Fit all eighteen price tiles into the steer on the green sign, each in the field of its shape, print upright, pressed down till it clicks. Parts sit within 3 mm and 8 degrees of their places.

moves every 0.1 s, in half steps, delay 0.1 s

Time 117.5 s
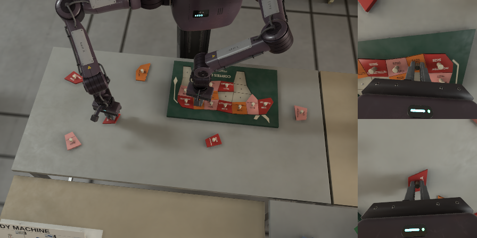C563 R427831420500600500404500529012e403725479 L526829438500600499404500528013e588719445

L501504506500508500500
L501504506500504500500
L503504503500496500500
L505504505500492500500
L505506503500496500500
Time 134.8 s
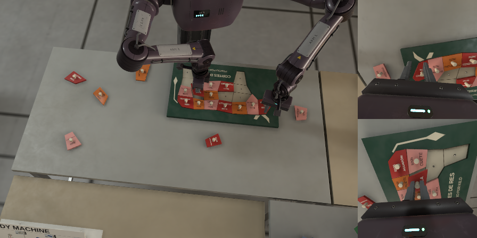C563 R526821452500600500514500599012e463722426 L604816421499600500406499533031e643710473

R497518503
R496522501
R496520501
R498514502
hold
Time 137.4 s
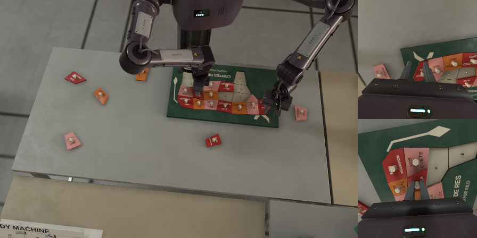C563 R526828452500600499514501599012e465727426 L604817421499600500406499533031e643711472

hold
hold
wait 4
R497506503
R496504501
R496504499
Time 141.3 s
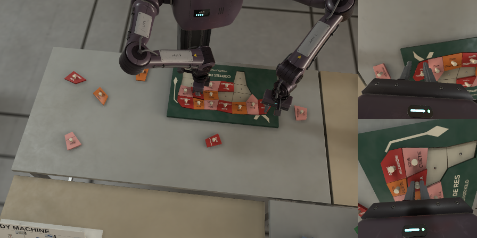C563 R526829452500600501516499599012e465728426 L604816421499600500406499533031e643710473

hold
hold
R493516504
R495510503
R495506503
hold
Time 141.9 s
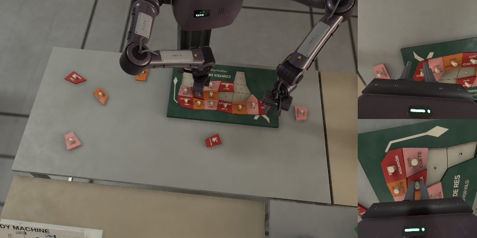C563 R526829452499600501515499599012e465728426 L604817421499600500406499533031e643710473

R495504503
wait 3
R495506503
hold
R497506503
R496506501
R494504501
R492504502
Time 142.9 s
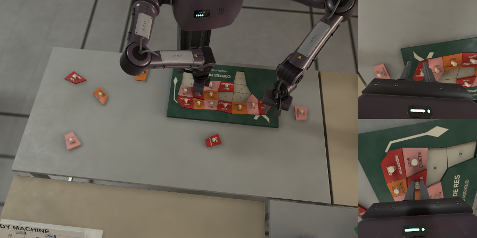C563 R526829452499600502515499599012e465728426 L604816421499600500406499533031e643710473

R492506502500500502500
hold
R493504506
R495504505
R497506505
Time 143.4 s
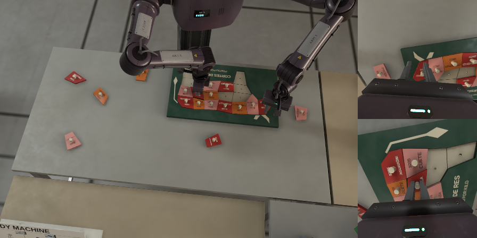C563 R526829453499600501516499599012e465728426 L604816421499600500406499533031e643710473

R499506506
R501504506
R503504503
R504504501
hold
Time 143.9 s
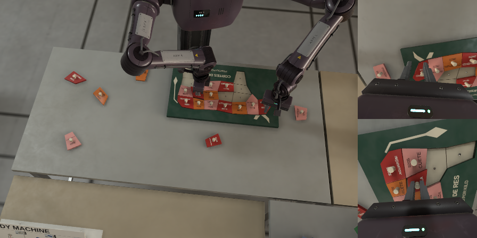C563 R526829453498600502516499599012e466728426 L604816421499600500406499533031e643710473

R504504499
R505504495
hold
R503504493
hold
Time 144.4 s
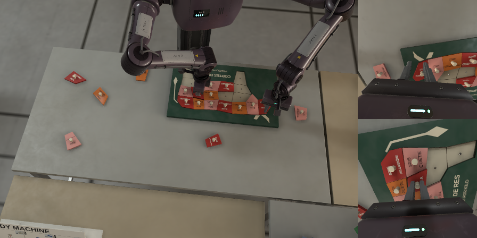C563 R526829452498600502516498599012e466728426 L604816421499600500406500533031e643710473

R501504494
R500502500
R500502502
hold
R500504502500502500500
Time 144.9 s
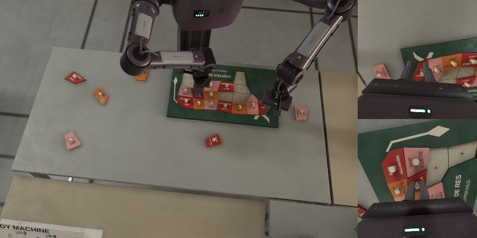C563 R526829452498600502516498599012e466729426 L604816421499600500406499533031e643710473

R498504502
R498506502
hold
R498508502
R498508502502500500500
R498510502
R497512503502502502500
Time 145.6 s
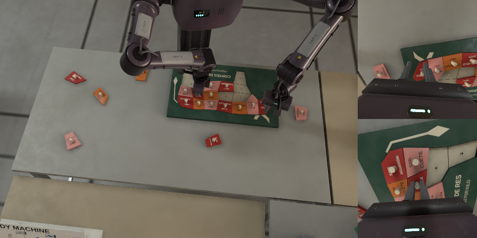C563 R526829452498600503516498599012e465729426 L604816421499600500406499533031e643710473

R497514503
hold
R499514504502500500500
R497516505502500502500
R497518505
R498500500500500500500
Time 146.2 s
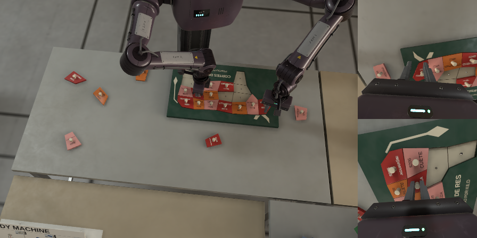C563 R526829452497600504517497599012e466729426 L604816421499600500406499533031e643710473

hold
hold
hold
hold
R500498500495500497500
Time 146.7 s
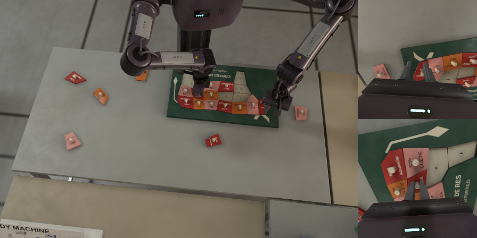C563 R526829452497600504517497599012e465729426 L604816421499600500406499533031e643710473

R502496500492500493500
hold
hold
R500496500
hold
R500496500498500498518
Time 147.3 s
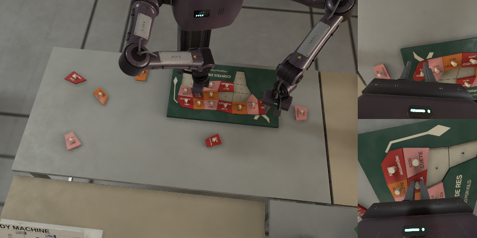C563 R526829452500600501517499599012e464729427 L604816421499600500406499533031e643710473

hold
R500498500
hold
L496500501
L489500498
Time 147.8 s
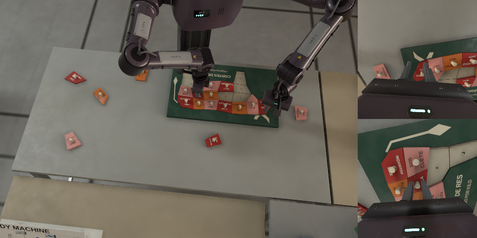C563 R526829451500600500517500599028e464729427 L604816421499600500406499533031e643710473

R498496502 L475498491
R497480503 L443498476
R496464501 L412502462
R489460496 L387504453
R474464492500496500500 L378506447
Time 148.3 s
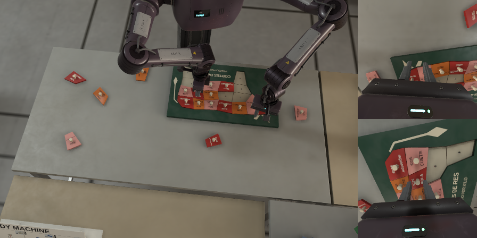C563 R526824451500600500517500599030e463727426 L589817414499600500406499533031e636711464

R444470478500492500500 L375510446e388516431
R412476464500488500500 L376516448e382522440
R390484457500484500500 L380516449
R381492453500482500500e377476566 L387516453
R380496451500482500500e384484579 L410516463
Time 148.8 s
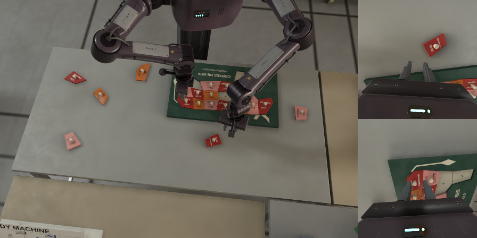C563 R505818442501600500506500600030e441720434 L555821399500600501406500533031e606717447

R382498450500482502500 L435514474
R382498450500482502500 L466508483
R382498450498480502500 L486504493498500500500
R382498450498480500500
R382498450500482500500
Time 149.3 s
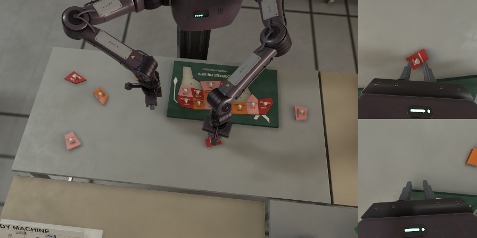C563 R468817426501600500487500599030e410720463 L542824393500600500406500533031e588723444

R380500451500482502500
R382500448498482502500
R382498448498482500500
R380498449498480500500
R382500450498480502500e503494497
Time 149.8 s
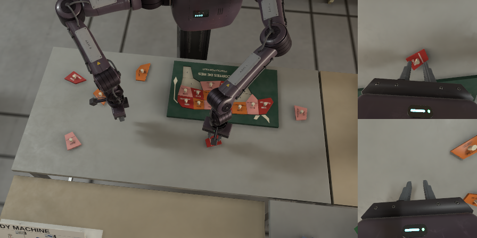C563 R438818414501600500472500596030e405722474 L542824393500600500406500533031e588723444

R384504450498482502500e510490479
R382508448498482502500e515496466
R382514450500482502500
R387516451500482502500
R396516456498482500500
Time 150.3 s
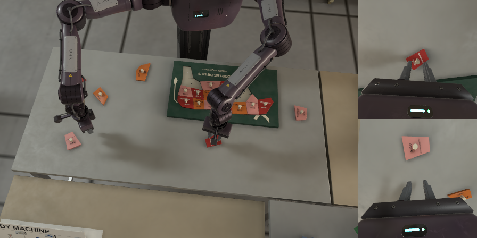C563 R402821398501600501454499589030e409722466 L542824393500600500406500533031e588723444

R416514463498486500500
R439512473498490502500
R466508483498494502500
R486504493498496502500e519522475
R496500501
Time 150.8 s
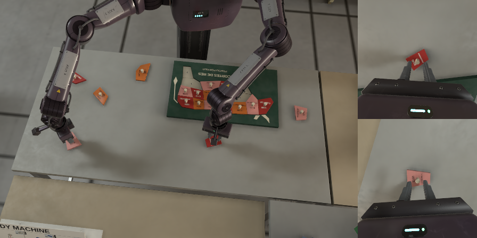C563 R386825391501600500447500585030e415724455 L542824393500600500406500533031e588723444

hold
hold
hold
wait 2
R506496507 L505500505
R508496507
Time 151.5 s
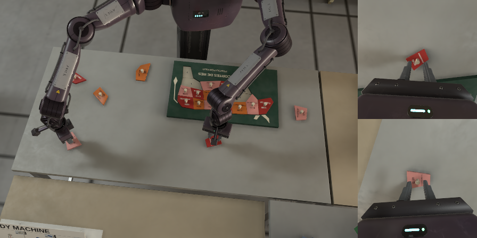C563 R386825391500600500446500584030e416726455 L542824393500600500406500533031e588723444

L505498503
hold
hold
hold
R501506506 L499508504
R501514506 L499516504
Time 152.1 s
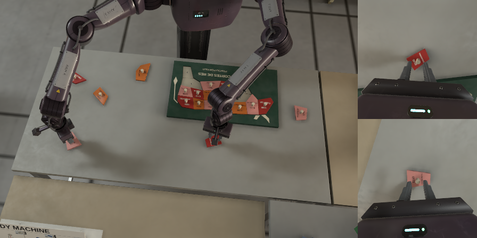C563 R387825391500600500446500584030e415726455 L543824393500600500406500533031e589723444

R503520505 L499522504
R503522505 L500524502
R503518503 L500520502
R503510503500500500470 L501514504500500500470
R503504503 L503506503
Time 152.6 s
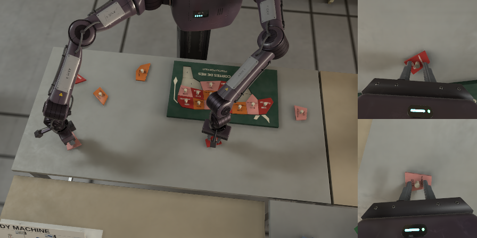C563 R387831392500600500446500584030e417729454 L542831394500600500406500533031e586727444

R503500503 L503502503
hold
hold
hold
hold
